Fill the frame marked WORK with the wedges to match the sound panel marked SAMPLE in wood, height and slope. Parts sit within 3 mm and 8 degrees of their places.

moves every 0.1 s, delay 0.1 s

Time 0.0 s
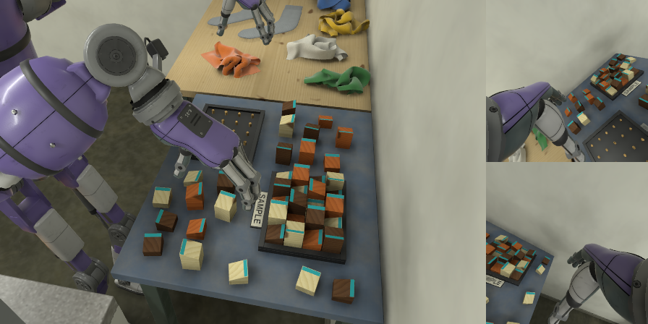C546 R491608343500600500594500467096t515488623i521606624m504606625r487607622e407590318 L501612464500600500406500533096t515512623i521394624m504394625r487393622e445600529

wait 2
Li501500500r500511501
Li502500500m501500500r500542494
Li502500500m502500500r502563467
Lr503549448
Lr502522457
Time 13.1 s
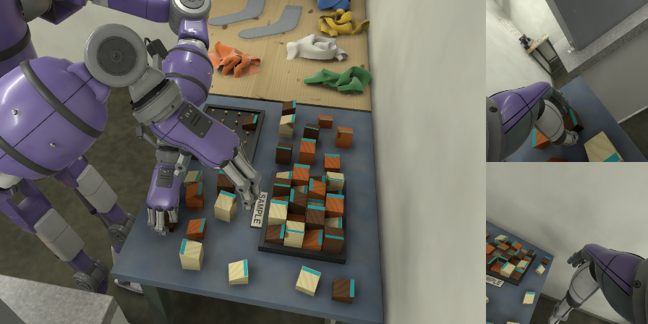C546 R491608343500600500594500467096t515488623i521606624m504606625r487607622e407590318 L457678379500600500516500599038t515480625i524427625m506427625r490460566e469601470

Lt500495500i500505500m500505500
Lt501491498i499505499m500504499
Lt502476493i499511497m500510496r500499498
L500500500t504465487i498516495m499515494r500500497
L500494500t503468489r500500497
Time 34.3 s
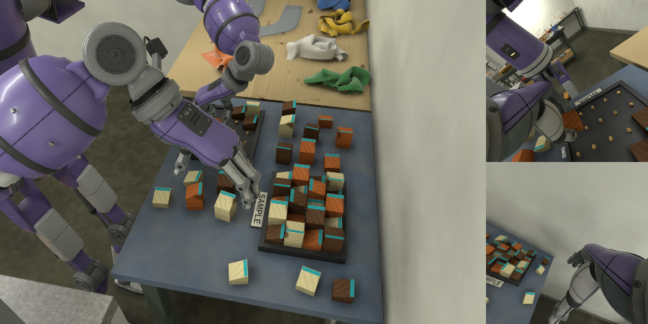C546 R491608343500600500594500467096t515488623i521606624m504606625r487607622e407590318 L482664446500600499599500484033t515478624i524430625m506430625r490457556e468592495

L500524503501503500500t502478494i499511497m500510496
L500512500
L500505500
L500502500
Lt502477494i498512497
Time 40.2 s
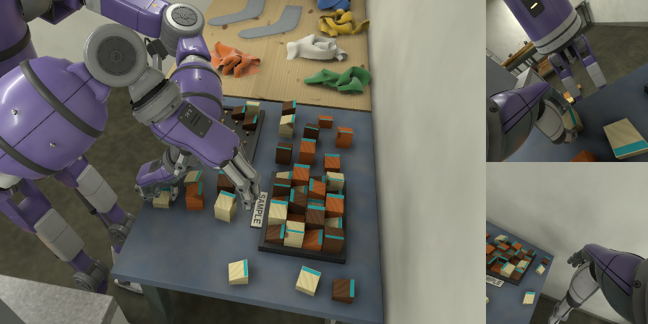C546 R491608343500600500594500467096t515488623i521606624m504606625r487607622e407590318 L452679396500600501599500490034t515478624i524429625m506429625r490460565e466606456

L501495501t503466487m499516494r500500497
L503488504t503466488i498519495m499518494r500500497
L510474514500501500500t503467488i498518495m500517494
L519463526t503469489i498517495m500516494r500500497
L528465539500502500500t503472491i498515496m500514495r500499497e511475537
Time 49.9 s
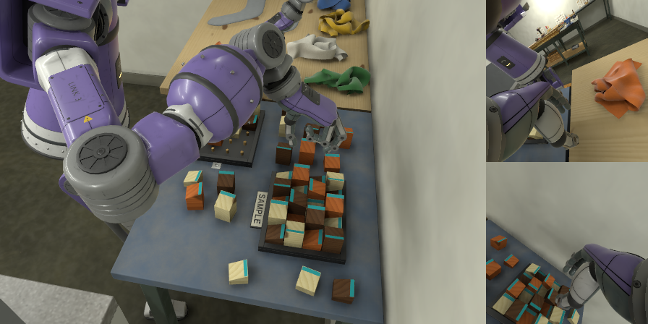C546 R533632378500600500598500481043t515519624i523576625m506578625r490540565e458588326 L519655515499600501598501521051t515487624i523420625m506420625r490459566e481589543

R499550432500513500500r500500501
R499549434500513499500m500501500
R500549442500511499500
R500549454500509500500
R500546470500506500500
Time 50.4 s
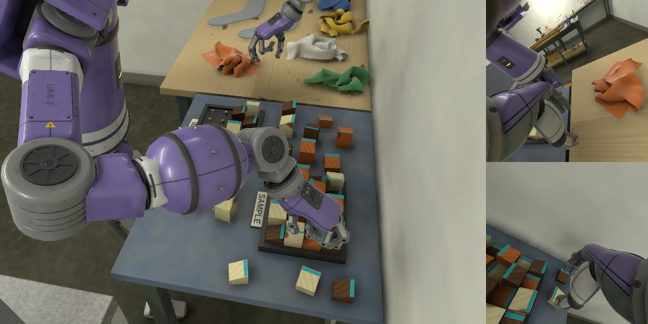C546 R533658346500600500592501462051t515514624i524580625m506580625r490540566e446588322 L519655516499600501598501521051t515487624i523420625m506420625r490459566e481589543

R501541486
R501530496499501499500
R500517500
R500507500500501500500
hold
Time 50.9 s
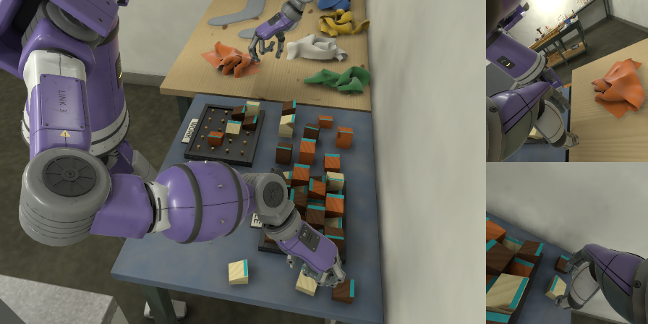C546 R533671342500600500591500459051t515514624i524580625m506580625r490540566e447593323 L519655516499600501598501521051t515487624i523420625m506420625r490459566e481589543

hold
R500501501
R500504501
R500509501500499500500t500502500i500498500m500497500
R500514500t500505500m500498500
R500516500t500502500
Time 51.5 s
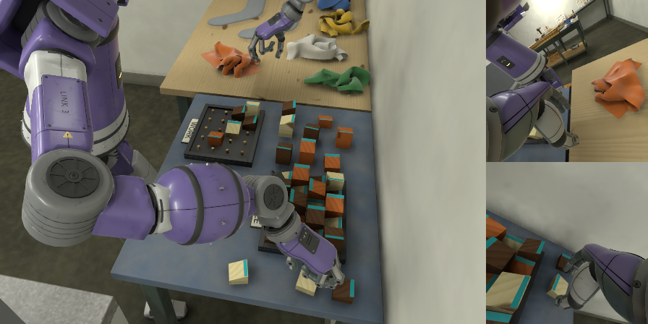C546 R533674342500600500591500459049t515515624i524579625m506578625r490540566e448594324 L519655516499600501598501521051t515487624i523420625m506420625r490459566e481589543

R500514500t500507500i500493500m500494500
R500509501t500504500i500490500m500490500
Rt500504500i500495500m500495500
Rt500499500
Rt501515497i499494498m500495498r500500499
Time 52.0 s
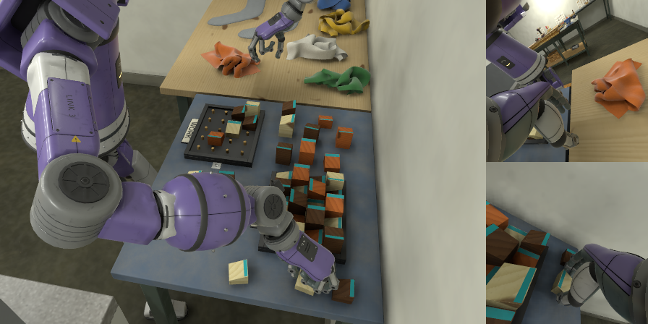C546 R533679342500600500591500459037t515520624i524571625m506572625r490540566e449596324 L519655516499600501598501521051t515487624i523420625m506420625r490459566e481589543

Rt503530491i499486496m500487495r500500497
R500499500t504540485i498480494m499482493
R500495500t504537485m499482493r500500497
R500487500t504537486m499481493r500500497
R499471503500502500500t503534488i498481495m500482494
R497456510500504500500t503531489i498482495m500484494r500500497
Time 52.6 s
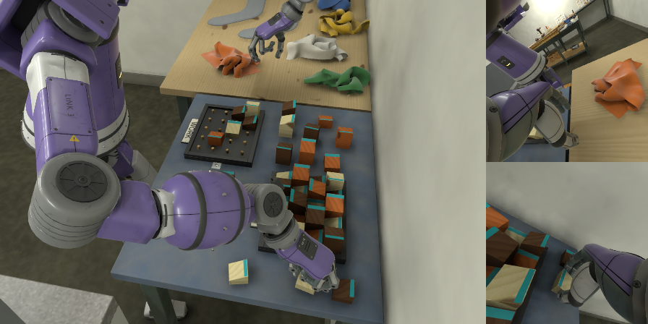C546 R533675342500600500591500459032t515523624i524570625m506571625r490540561e448594323 L519655516499600501598501521051t515487624i523420625m506420625r490459566e481589543

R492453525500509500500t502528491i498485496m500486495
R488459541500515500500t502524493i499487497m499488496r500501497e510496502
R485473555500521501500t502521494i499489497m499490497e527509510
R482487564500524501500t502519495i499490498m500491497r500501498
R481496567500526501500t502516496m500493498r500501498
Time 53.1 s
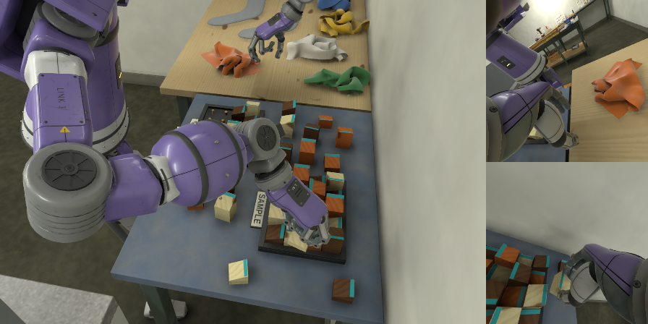C546 R527655361500600500578500437031t515524624i524571625m506569625r490541557e456595326 L519655516499600501598501521051t515487624i523420625m506420625r490459566e481588543

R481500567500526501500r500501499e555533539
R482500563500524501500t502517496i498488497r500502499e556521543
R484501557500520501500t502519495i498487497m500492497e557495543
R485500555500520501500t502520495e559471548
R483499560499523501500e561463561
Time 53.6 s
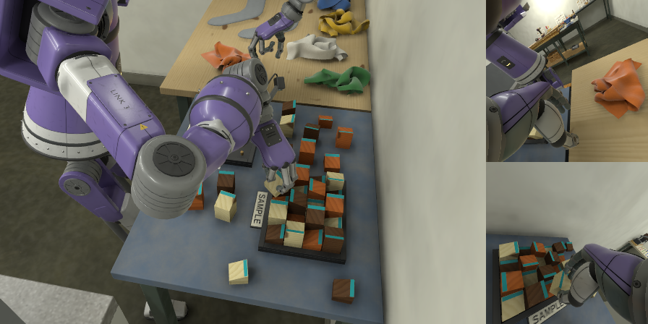C546 R517655393500600501546501411032t515524624i523571625m506569625r490543556e484598348 L519655516499600501598501521051t515487624i523420625m506420625r490459566e481589543

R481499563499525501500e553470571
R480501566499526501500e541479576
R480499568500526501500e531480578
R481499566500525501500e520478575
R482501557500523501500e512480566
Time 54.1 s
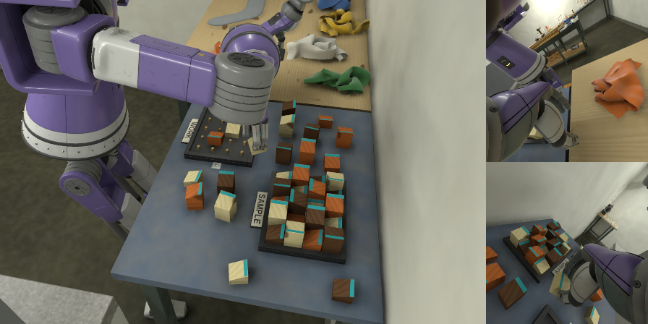C546 R507655426500600500503500400031t515524624i523571625m506569625r490544556e503585387 L519655516499600501598501521051t515487624i523420625m506420625r490459566e481589543

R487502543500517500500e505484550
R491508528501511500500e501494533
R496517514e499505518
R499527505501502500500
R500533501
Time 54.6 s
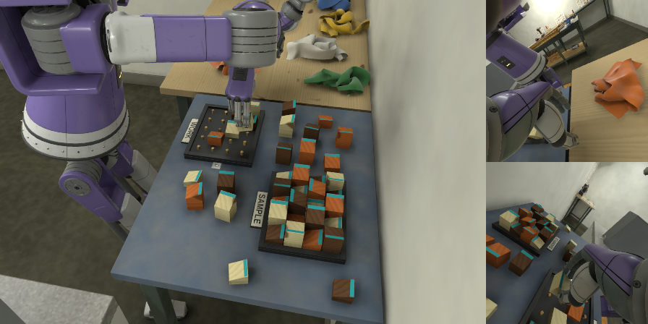C546 R502660443500600500480500402031t515524624i523571626m506569625r490544556e504584403 L519655516499600501598501521051t515487624i523420625m506420625r490459566e481589543

R500531500500500500500
R500522500
R500510500
R500504500t504520495
hold
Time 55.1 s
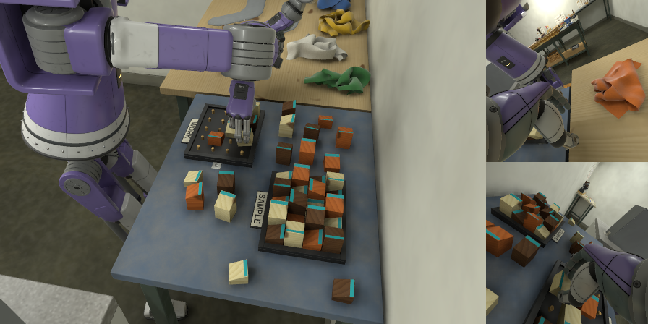C546 R502671443500600500480500402031t515524624i523571626m506569625r490544556e503590405 L519655516499600501598501521051t515487624i523420625m506420625r490459566e481589543

hold
Ri499486496m499491497
R501497500
R501490500t502521494
R501483500500501501500
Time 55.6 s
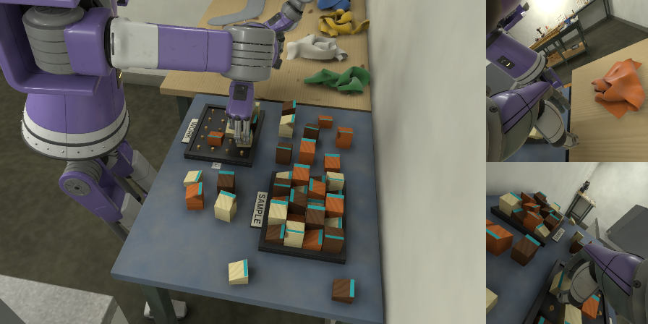C546 R502671443500600500480500402032t516523624i524571625m506569625r490544556e503589404 L519655516499600501598501521051t515487624i523420625m506420625r490459566e481589543

R500480500499502504500
R501481501498502507500
R502489501497504510500
R503497501497505511500
R502501500498503509500
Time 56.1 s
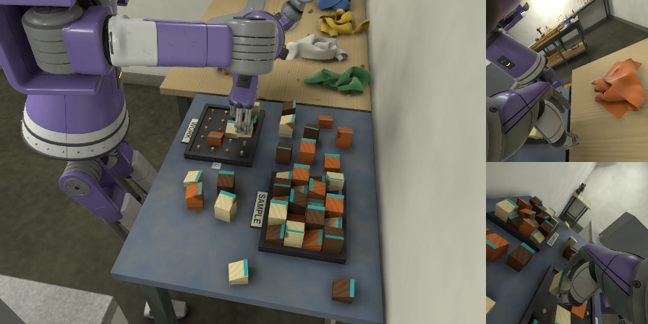C546 R502663443489599497475494403031t516523624i524571625m506569625r490544556e504588405 L519655516499600501598501521051t515487624i523420625m506420625r490459566e481589543

R501504500499502505500
R500512500
R500517500
R500516500
R500512500
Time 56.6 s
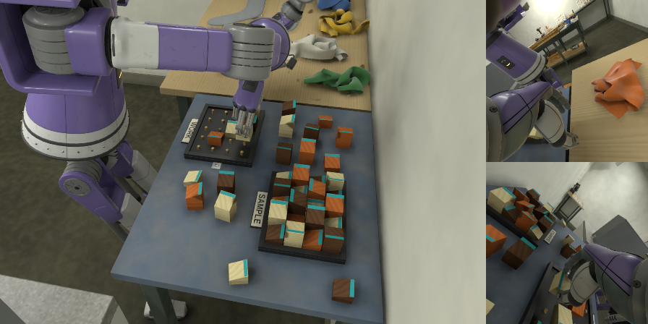C546 R502668443482598496473491404031t516523624i524571625m506569625r490544556e503592406 L519655516499600501598501521051t515487624i523420625m506420625r490459566e481589543

hold
hold
hold
R500501500500499500500
R500502500500498500500t501521494m500493498
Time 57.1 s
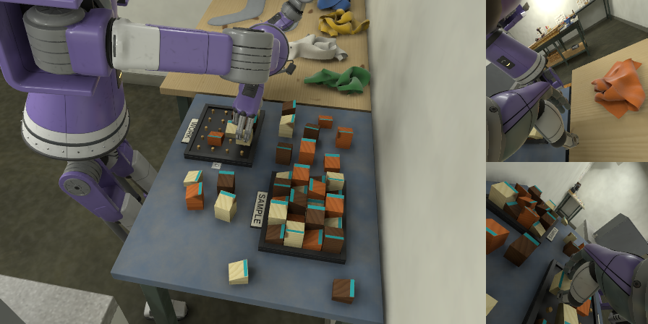C546 R502670443482598496474491404031t516524624i524571625m506568624r490544556e503593407 L519655516499600501598501521051t515487624i523420625m506420625r490459566e481589543

R500503500501498500500
R500504500
R500506500
R500506500
R500507500t504519495
